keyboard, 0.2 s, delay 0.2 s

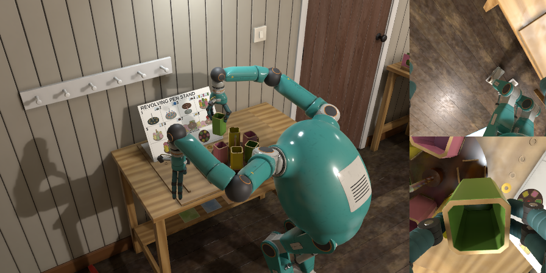R 37 983 1662, 0 100 0, -86 0 50, 53, tips 0 -36 145, 12 35 147, -12 35 147. L -128 989 1176, 0 100 0, 15 0 99, 126, tips 0 75 145, 12 -74 147, -12 -74 147. Base. Camera 1998, -2 55 84, 100 3 0

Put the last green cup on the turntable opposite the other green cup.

R> f15 s3 x15
